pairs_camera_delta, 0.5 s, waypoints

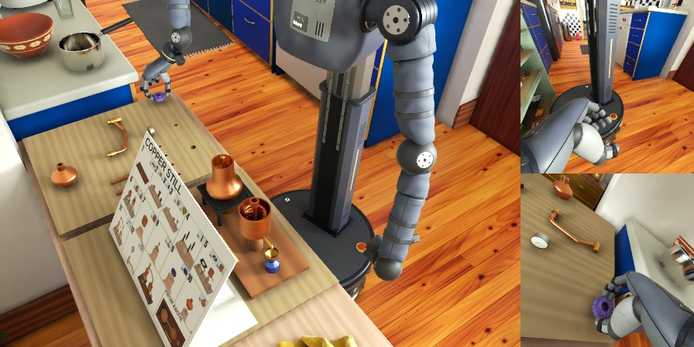R -356 -275 1594, 0 72 69, -97 18 -19, 36, tips 15 20 124, 23 71 125, 7 71 125, -10 41 60, -21 40 54. L 406 246 1429, 55 36 75, 48 60 -64, 37, tips 15 -21 124, 21 -72 126, 4 -73 125, -13 -73 121, -28 -75 109. Base. Camera 1758, 0 -72 -70

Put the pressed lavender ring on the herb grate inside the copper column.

R: position x=+20 y=+48 z=-93 rotation rx=+0.1 ry=-10.9 rz=-10.6 grip=-14 thumb thumb_x=+0 thumb_y=+5 thumb_z=-1 index index_x=-1 index_y=-4 index_z=-1 middle middle_x=+0 middle_y=-2 middle_z=+0 ring ring_x=+0 ring_y=+0 ring_z=+0 little little_x=+0 little_y=+0 little_z=+0 | L: position x=+1 y=+0 z=-1 rotation rx=+0.2 ry=-0.5 rz=+0.0 grip=+1 thumb thumb_x=+0 thumb_y=+0 thumb_z=+0 index index_x=+0 index_y=+0 index_z=+0 middle middle_x=+0 middle_y=+0 middle_z=+0 ring ring_x=+0 ring_y=+0 ring_z=+0 little little_x=+0 little_y=+0 little_z=+0 | base forward=+0 left=+0 turn_left=+0.0
